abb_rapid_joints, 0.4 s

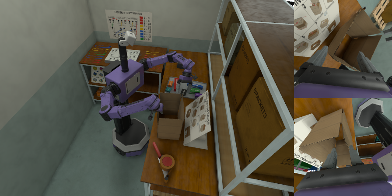R joints 111 47 97 80 -14 -123 -26, 527 -189 331, -5 44 -90, -93 -34 -11, 40. L joints 115 33 92 75 -29 -98 -137, 579 79 348, 15 -49 -86, -57 -75 33, 94. Torso joints 782. Base. Camera 927 -859 1276, -42 56 -72, 81 59 -1
T_ROB_R: MoveAbsJ [110.7,46.6,96.6,79.9,-13.6,-122.9,-25.8], vmax, fine, tool0;
T_ROB_R: g_MoveTo 40.0;
T_ROB_L: MoveAbsJ [114.6,33.4,91.5,74.7,-29.0,-98.3,-136.9], vmax, fine, tool0;
T_ROB_L: g_MoveTo 94.0;
Set_torso [782.4];
Set_base [0.0,0.0,0.0];

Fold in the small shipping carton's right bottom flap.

T_ROB_R: MoveAbsJ [109.3,46.1,96.0,70.7,-14.8,-118.6,-26.1], vmax, fine, tool0;
T_ROB_L: MoveAbsJ [119.1,38.9,88.2,82.8,-28.6,-90.8,-118.3], vmax, fine, tool0;
Set_base [0.1,0.0,0.0];
